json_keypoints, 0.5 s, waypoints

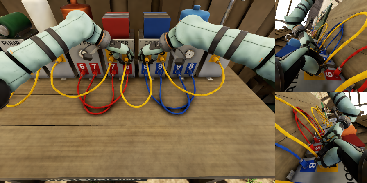R 696 -38 116, 41 10 -91, 10 98 15, 7, tips 14 28 104, 18 44 105, 4 50 105. L 695 53 116, 33 -15 -93, 2 99 -15, 7, tips 15 -32 103, 19 -49 104, 4 -53 106. Base. Head 0 27. Camera 248 0 390, 70 0 -71, 0 -100 0
{"right": {"points": [647.0, -49.4, 225.1, 694.3, -50.8, 114.0, 697.1, -24.5, 118.1], "thumb": [13.6, 27.6, 104.3], "index": [17.6, 44.2, 105.5], "middle": [3.8, 49.6, 104.8]}, "left": {"points": [655.1, 70.4, 228.0, 695.5, 65.7, 114.3, 694.8, 39.3, 118.3], "thumb": [15.4, -31.8, 103.2], "index": [19.4, -49.3, 104.4], "middle": [4.1, -52.9, 105.7]}, "base": [0.0, 0.0, 0.000], "head": [0.001, 0.473]}

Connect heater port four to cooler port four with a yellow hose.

{"right": {"points": [666.5, -53.9, 221.1, 714.3, -51.9, 110.6, 716.4, -32.3, 113.6], "thumb": [16.7, 57.1, 90.9], "index": [15.7, 24.0, 95.6], "middle": [3.8, 38.8, 100.9]}, "left": {"points": [674.6, 74.6, 223.7, 715.2, 66.9, 110.6, 714.8, 47.2, 113.5], "thumb": [16.0, -55.8, 91.2], "index": [16.8, -33.5, 97.4], "middle": [4.1, -41.0, 100.8]}, "base": [-0.3, 0.0, 0.000], "head": [0.002, 0.474]}
